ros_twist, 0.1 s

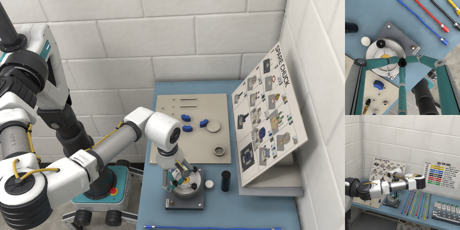R 482 -303 102, 1 0 -100, -99 -13 -1, 15, tips 0 -14 199, 12 6 199, -12 6 199. Base. Camera 591 -821 1073, -10 64 -76, 99 5 -9

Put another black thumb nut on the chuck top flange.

twist: {linear: {x: -0.002, y: 0.002, z: -0.017}, angular: {x: 0.00, y: 0.00, z: 0.00}}
gripper: {position: 0.000}
thumb: {thumb_x: 0.000, thumb_y: 0.000, thumb_z: 0.000}
index: {index_x: 0.000, index_y: 0.000, index_z: 0.000}
middle: {middle_x: 0.000, middle_y: 0.000, middle_z: 0.000}
cmd_vel: {linear: {x: 0.000, y: 0.000}, angular: {z: 0.00}}
